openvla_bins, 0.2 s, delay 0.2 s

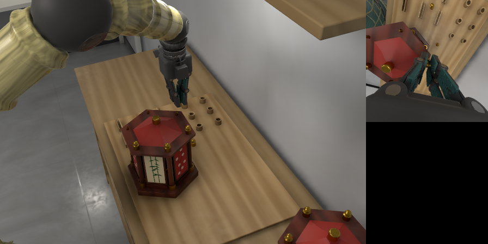R -14 -73 1196, 6 76 65, 90 -32 29, 10. Base. Camera 974, -5 -76 -65

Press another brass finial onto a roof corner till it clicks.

128 132 131 128 128 128 0 128 128 128
